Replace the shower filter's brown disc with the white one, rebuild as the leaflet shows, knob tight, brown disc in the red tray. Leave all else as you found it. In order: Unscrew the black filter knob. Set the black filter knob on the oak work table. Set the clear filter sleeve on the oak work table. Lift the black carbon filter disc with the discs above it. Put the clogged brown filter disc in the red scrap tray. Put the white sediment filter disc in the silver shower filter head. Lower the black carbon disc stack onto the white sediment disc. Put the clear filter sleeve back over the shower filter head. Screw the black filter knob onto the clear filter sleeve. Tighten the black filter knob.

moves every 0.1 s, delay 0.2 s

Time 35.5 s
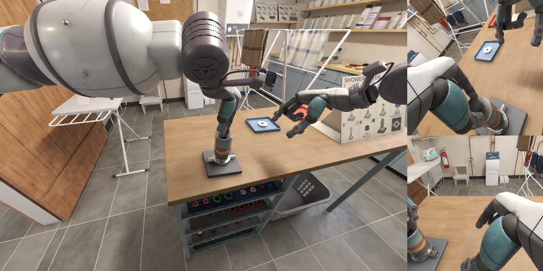C537 R565558348443582495491500600049t522510653i522605655m508554593e669534236 L515557344500600500456500410015t522467653i523417655m509446589e388508308

L500498500500485500500m500500496e511488503
L500498500500477500500m500500496
L500498500501472500500
L500499500501469501500m500500496e531484510
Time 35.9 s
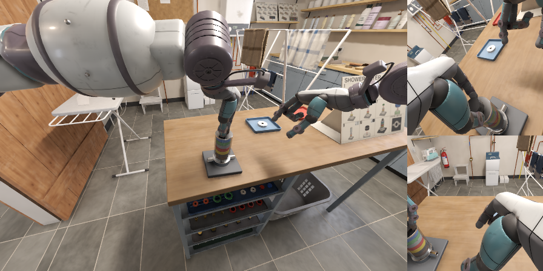C537 R565558348443582495491500600049t522510653i522605655m508554593e669534236 L515556344500600500468500405015t522467653i524417654m509446584e391504309

L500499500500468501500
L500500500500472501500e530485508
L500500500500479501500m500498499
L500498499500488501500
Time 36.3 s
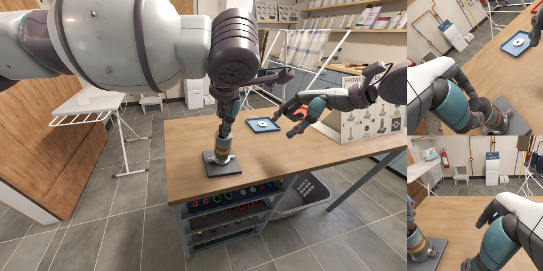C537 R565558349443582495491500600049t522510653i522605655m508554593e669534236 L515556344501600500504500400015t522467653i524417654m509446580e399501312

L500497499500495501500
hold
L500498499
hold
